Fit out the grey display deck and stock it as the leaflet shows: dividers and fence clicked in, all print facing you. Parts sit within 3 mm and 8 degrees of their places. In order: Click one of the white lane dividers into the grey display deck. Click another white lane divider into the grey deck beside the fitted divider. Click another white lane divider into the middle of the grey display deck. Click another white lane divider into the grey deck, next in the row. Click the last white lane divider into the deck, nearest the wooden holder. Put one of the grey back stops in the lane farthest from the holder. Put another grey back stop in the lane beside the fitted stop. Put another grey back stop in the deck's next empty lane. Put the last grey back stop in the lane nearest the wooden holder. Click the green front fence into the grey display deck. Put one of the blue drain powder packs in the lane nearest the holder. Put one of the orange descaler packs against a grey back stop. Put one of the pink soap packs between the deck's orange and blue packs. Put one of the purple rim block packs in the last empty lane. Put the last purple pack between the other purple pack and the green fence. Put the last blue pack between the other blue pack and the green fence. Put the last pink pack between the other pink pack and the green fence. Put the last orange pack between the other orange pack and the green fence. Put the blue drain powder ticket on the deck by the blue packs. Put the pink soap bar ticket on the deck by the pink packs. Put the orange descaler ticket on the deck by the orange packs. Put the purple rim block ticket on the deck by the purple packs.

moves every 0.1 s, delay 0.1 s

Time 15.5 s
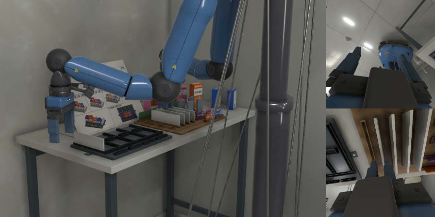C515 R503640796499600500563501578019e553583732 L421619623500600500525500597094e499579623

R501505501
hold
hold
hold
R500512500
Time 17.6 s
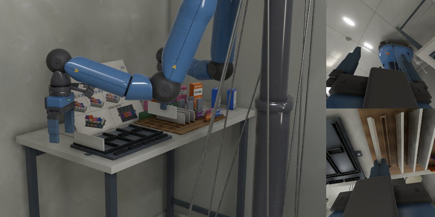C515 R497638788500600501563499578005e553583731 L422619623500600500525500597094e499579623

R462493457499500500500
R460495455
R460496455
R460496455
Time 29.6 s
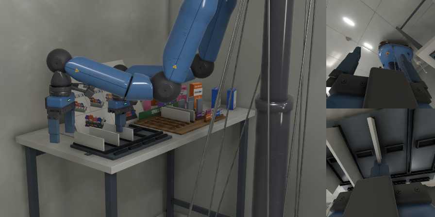C515 R456650742500600500563500578005e534581731 L422619623500600500525500597094e499579623

R500497500
hold
R500496500
hold
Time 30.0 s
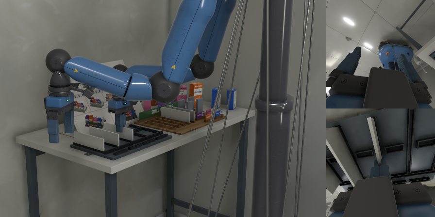C515 R456650742500600500563500578005e535581731 L421619623500600500525500597094e499579623

R500497500500500501514
hold
hold
hold
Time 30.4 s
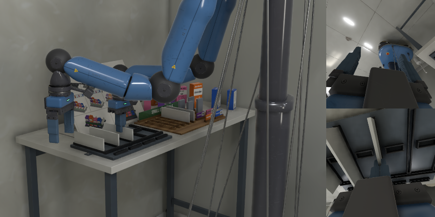C515 R456650742500600500563500578005e535581731 L421619623500600500525500597094e499579623

hold
hold
R501499500
R501489500
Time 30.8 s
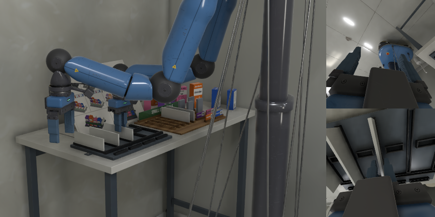C515 R456649742499600500563500578019e535581731 L422619623500600500525500597094e499579623

R501480500
R504477503
R508479508
R515484517
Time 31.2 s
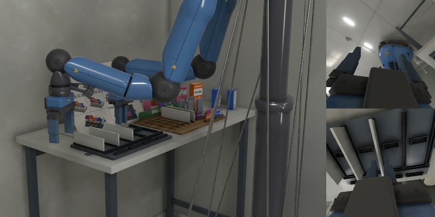C515 R457641743499600500563501578019e536581731 L421619623500600500525500597094e499579623

R523489527
R531492535500500499500
R536494541
R538497544
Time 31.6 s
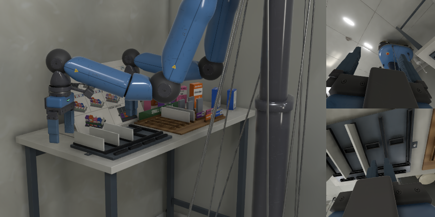C515 R470636758499600500563501578019e546583732 L421619623500600500525500597094e499579623

R539498544
R539498544
R539499545
R539500544
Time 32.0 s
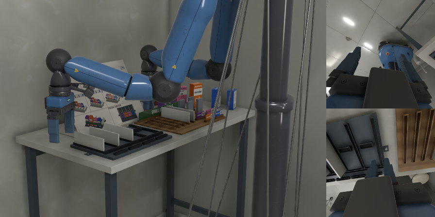C515 R487635778499600500563501578019e552583731 L421619623500600500525500597094e499579623

R539500545
R538501545
R538502544
R535505541
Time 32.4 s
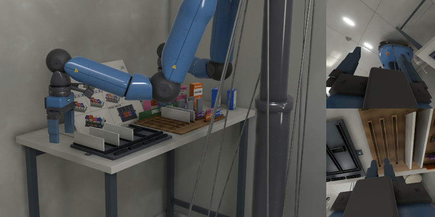C515 R502635796499600500563501578019e552583733 L421619623500600500525500597094e499579623

R531507536
R522511526
R514514516
R507512509
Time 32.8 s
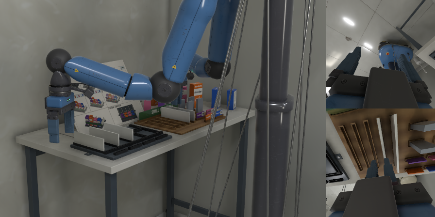C515 R514639809499600500563501578019e551583738 L421619623500600500525500597094e499579623

R502509503
hold
R500501500
hold
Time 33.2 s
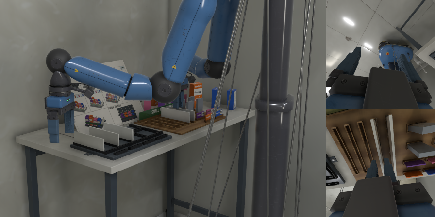C515 R515642811500600500563500578019e551583739 L421619623500600500525500597094e499579623

hold
R500512500
R500523500
R500520500
R500512500500500500481
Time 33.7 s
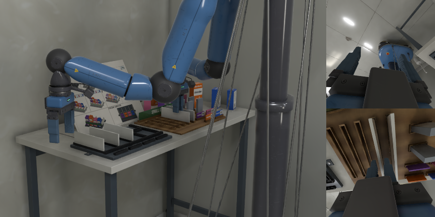C515 R515649811500600500563500578019e550583739 L421619623500600500525500597094e499579623

R500506499
R500501500
hold
hold
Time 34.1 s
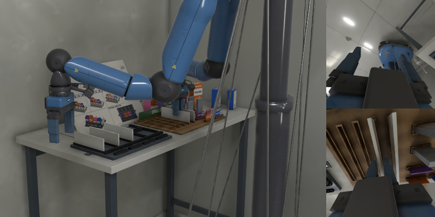C515 R515651811500600500563500578013e550583739 L421619623500600500525500597094e499579623

hold
R500498500
R500489500
R500480499
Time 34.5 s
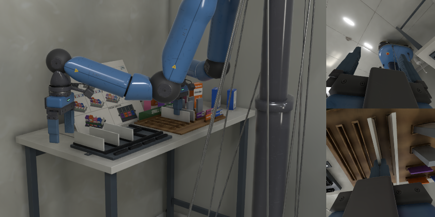C515 R515650811500600500563500578005e550583739 L421619623500600500525500597094e499579623

R497476496
R493477492
R486482484
R479487476
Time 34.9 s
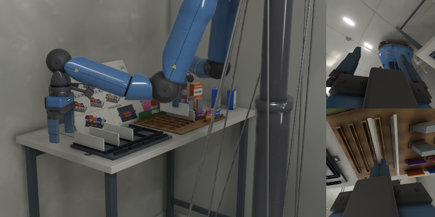C515 R512639807500600500563500578005e551583737 L421619623500600500525500597094e499579623

R471490468
R465492461500499500500
R462494458
R462496457
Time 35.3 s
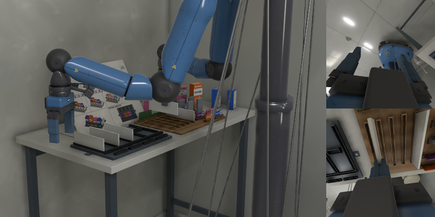C515 R497636790500600501562499578005e552583732 L421619623500600500525500597094e499579623

R462497457
R462497457
R462499457
R463501459
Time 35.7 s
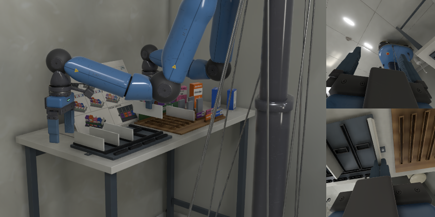C515 R480635771500600501562499578005e550583731 L421619623500600500525500597094e499579623

R469504466
R476508473
R484514482
R491517490
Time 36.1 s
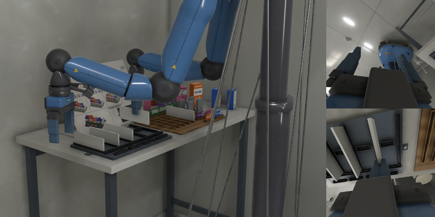C515 R470638759500600501562499578005e546583732 L421619623500600500525500597094e499579623

R496514496
R499509499
R500504500
hold
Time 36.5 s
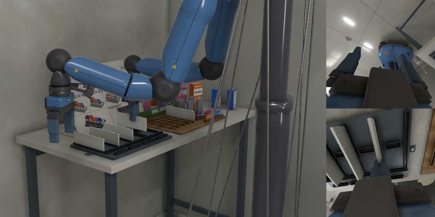C515 R468643757500600500562500578005e544583732 L421619623500600500525500597094e499579623

hold
R500506500
R500512501500501501500
R500514501
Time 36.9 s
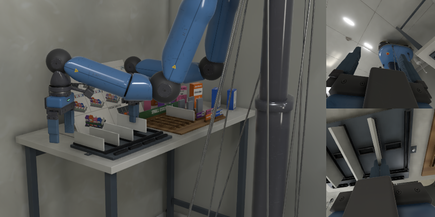C515 R468646757500600500563500578005e544583732 L421619623500600500525500597094e499579623

R501513500
R501513500
R501512500
R500509500
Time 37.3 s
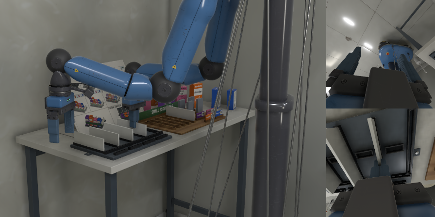C515 R468650757499600500563500578005e544583732 L422618623500600500525500597094e499579623

hold
R501510500
hold
R501509500
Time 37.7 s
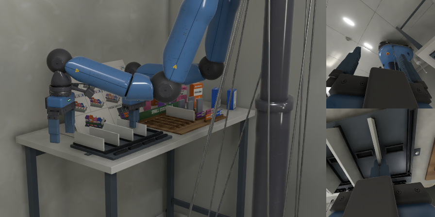C515 R468650757499600500563500578005e544583732 L422619622500600500525500597094e499579623

R501503500
R501498500
R500497500
hold
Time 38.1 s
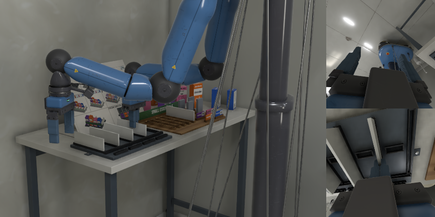C515 R468650757499600500563500578005e544583732 L421619623500600500525500597094e499579623

hold
hold
R500497500500500500514
hold
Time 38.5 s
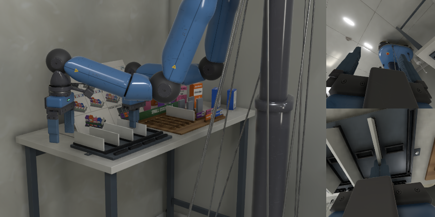C515 R468650757499600500563500578005e544583732 L421619623500600500525500597094e499579623

hold
hold
R502498500
R501490500
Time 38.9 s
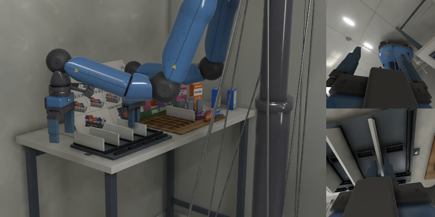C515 R468649757499600500563500578019e544583732 L422619623500600500525500597094e499579623

R501481500
R503477503
R508478508
R516483517
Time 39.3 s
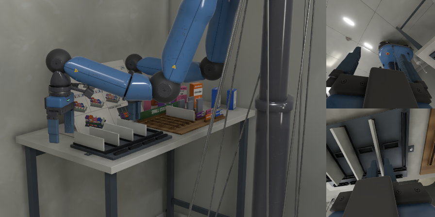C515 R470640759499600500563500578019e546583732 L421619623500600500525500597094e499579623

R524488527
R532492537
R538495542
R540497544
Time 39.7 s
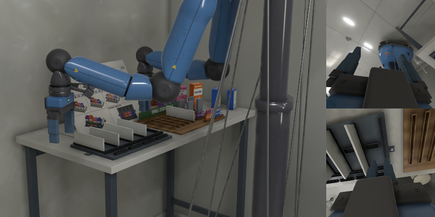C515 R483635775499600500563501578019e551583731 L421619623500600500525500597094e499579623

R540499545
R540499546
R540499546
R540501545
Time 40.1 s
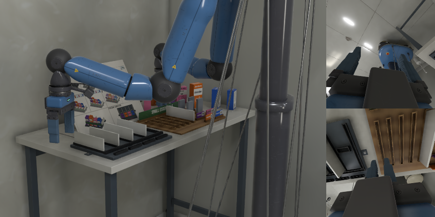C515 R501635795498600500563501578019e552583733 L421619623500600500525500597094e499579623

R539502544501500498500
R536504542
R532507537
R523511527
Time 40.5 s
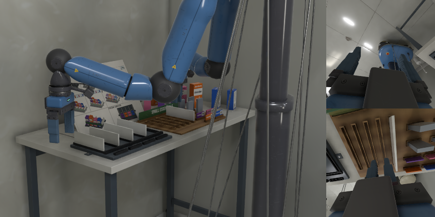C515 R517637813500600500563500578019e550583740 L421619623500600500525500597094e499579623

R514514517
R507512508
R503508503500500500500
R500504501
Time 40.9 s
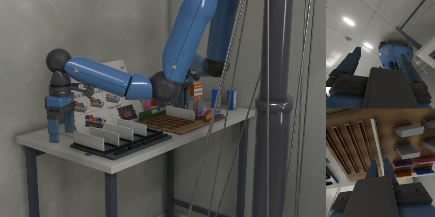C515 R521642818500600500563500578019e550582743 L421619623500600500525500597094e499579623

hold
R500500500
hold
R500502500
R500512499
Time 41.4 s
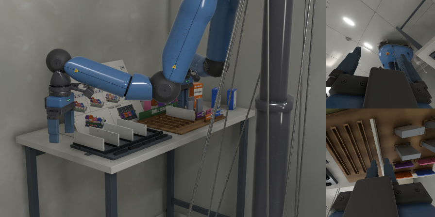C515 R521642818500600500563500578019e550582743 L421619623500600500525500597094e499579623

R500522499
R500520500
R500512500501500500481
R500505500
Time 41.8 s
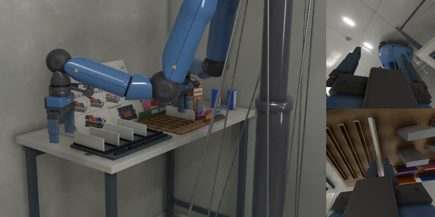C515 R521650818500600500563500578019e550582744 L421619623500600500525500597094e499579623

R500501499500500500500
hold
hold
hold
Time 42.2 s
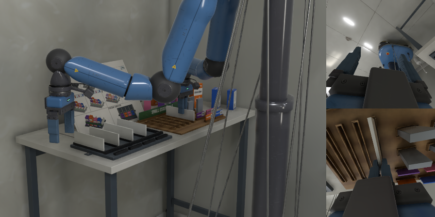C515 R521651817500600500563500578005e550582744 L421619623500600500525500597094e499579623

R500498501
R500489500
R500479500
R498476497
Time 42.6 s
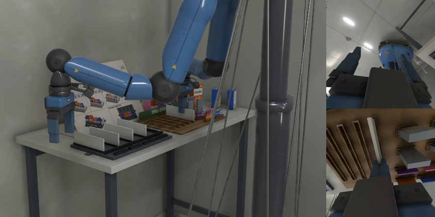C515 R521649818500600500563500578005e550582743 L421619623500600500525500597094e499579623

R493476492
R485481483
R478486475
R470490466
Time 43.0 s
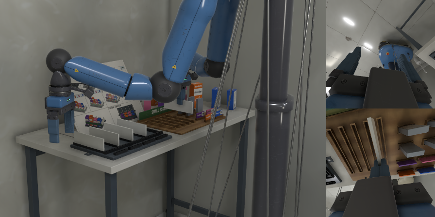C515 R516638812500600501563499578005e550583739 L421619623500600500525500597094e499579623

R463492460
R461494457
R460496456
R460498457
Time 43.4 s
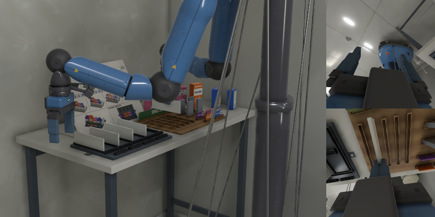C515 R502635796501600501563499578005e551583734 L421619623500600500525500597094e499579623

R462500458
R468504464
R475508472
R484513482
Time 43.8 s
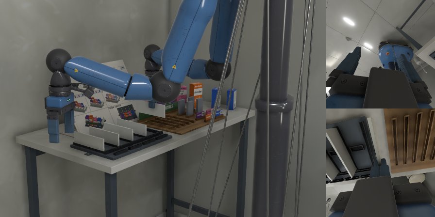C515 R486635778501600501563499578005e551583732 L421619623500600500525500597094e499579623

R491517490
R496515496
R498509499
R499504500
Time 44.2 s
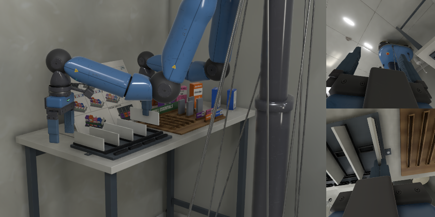C515 R481642773500600500563500578005e550583732 L421619623500600500525500597094e499579623

R500501500
hold
hold
R501506500
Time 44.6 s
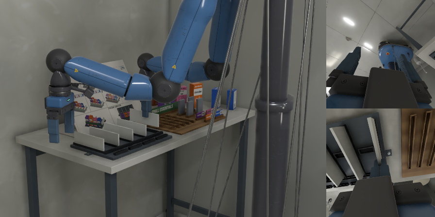C515 R481643773500600500563500578005e550583732 L421619623500600500525500597094e499579623

R501513500501500501500
R501514500
R500513500
R500513500
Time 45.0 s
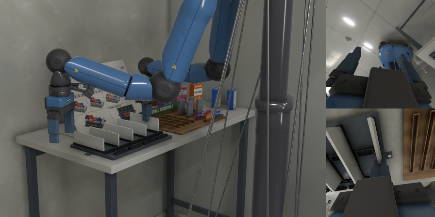C515 R481648773499600501563500578005e550583731 L421619623500600500525500597094e499579623

R500512500
R501510500
hold
hold
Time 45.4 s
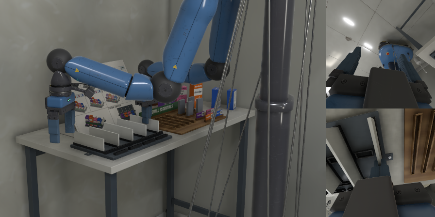C515 R481650773499600501563500578005e549583732 L422619622500600500525500597094e499579623

hold
R501503500
R501498500
R501497500
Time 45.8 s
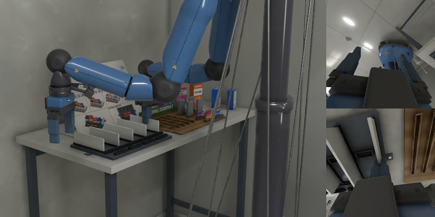C515 R481650773499600501563500578005e550583732 L421619623500600500525500597094e499579623

hold
hold
R501497500500500500514
hold
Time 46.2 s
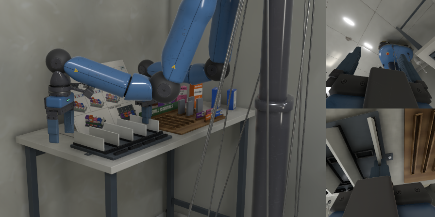C515 R481650773499600501563500578005e550583732 L421619623500600500525500597094e499579623

hold
hold
R500498499
R500489500
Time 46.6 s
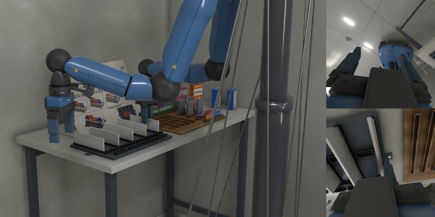C515 R481649773499600501563500578019e550583732 L421619623500600500525500597094e499579623

R500480501
R503477503500502500500
R508478508500506500500
R515481518500514500500
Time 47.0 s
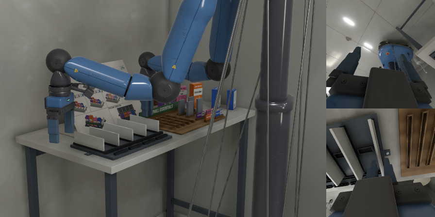C515 R483639775499600501566500575019e551583731 L421619623500600500525500597094e499579623

R523486527500521500508
R530489536499527500500
R535491542499532500500
R537493545500534499500
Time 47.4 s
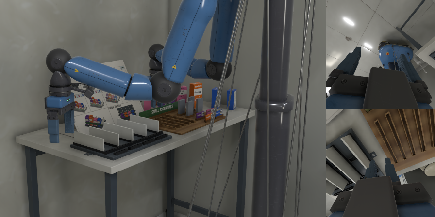C515 R493634787499600500587501549027e551583732 L421619623500600500525500597094e499579623

R538495545500534499500
R538495546500534499500
R538495546501534499500
R538496546501535499500
